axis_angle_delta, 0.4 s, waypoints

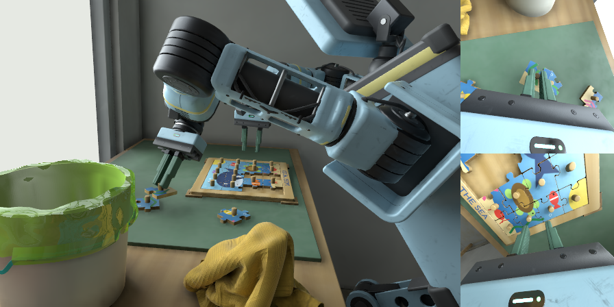R 554 -87 76, 2 -2 -100, 95 33 1, 33. L 526 330 79, -3 63 -78, 100 6 1, 10. Base. Camera -9 836 348, 55 -79 -26, -81 -58 4

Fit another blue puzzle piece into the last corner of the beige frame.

right position: 0.5 -13.4 2.1; rotation: 0.47 0.88 0.06 0.9
left position: -7.3 -12.6 -0.1; rotation: 0.00 0.02 -1.00 23.1; gripper: 0.0
base: 0.0 0.0 0.0
